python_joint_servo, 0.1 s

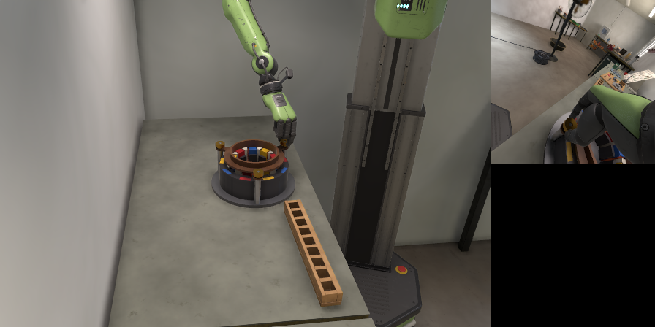R joints -61 87 124 -11 55, 269 -298 115, -1 2 -100, 79 61 0, 10, tips 14 30 125, 18 66 125, 6 45 69, -10 42 62. Torso joints 869. Base. Camera 1453 -149 725, -84 -19 -50, -23 97 2
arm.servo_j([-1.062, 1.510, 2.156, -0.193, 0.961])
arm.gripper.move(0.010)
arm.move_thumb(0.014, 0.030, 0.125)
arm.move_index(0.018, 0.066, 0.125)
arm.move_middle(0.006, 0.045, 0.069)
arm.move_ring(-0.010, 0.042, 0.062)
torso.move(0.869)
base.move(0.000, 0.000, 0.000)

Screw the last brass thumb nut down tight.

arm.servo_j([-1.063, 1.509, 2.157, -0.195, 0.960])
arm.gripper.move(0.000)
arm.move_thumb(0.015, 0.030, 0.124)
arm.move_index(0.014, 0.066, 0.125)
arm.move_middle(0.006, 0.045, 0.068)
arm.move_ring(-0.010, 0.042, 0.061)
